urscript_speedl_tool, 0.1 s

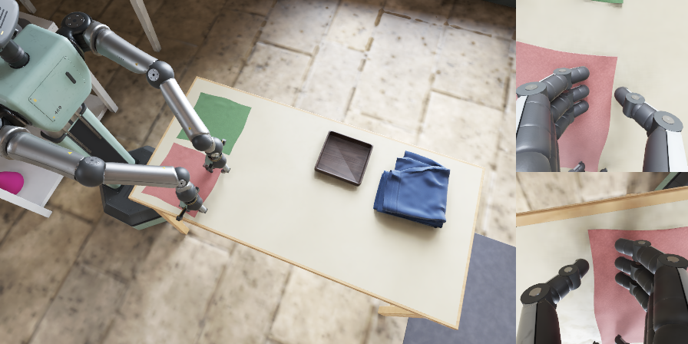R -323 1417 412, -6 100 3, -90 -7 43, 30, tips 0 -25 145, 23 23 146, 0 23 147, -23 23 147. L -232 1417 596, -6 100 2, 90 7 -42, 29, tips 0 24 145, 23 -23 146, 0 -23 146, -23 -23 146. Base. Camera 1443, -3 93 38, 100 3 0

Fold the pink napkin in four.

speedl(in_tool([0.001, 0.002, 0.014, 0.00, 0.00, 0.00]), a=5) # right
rq_move(194) # right
set_thumb([0.000, 0.000, 0.000]) # right
set_index([0.000, 0.000, 0.000]) # right
set_middle([0.000, 0.000, 0.000]) # right
set_ring([0.000, 0.000, 0.000]) # right
speedl(in_tool([0.000, -0.001, 0.013, 0.00, 0.00, 0.00]), a=5) # left
rq_move(196) # left
set_thumb([0.000, 0.000, 0.000]) # left
set_index([0.000, 0.000, 0.000]) # left
set_middle([0.000, 0.000, 0.000]) # left
set_ring([0.000, 0.000, 0.000]) # left
set_base([0.000, 0.000, 0.00])
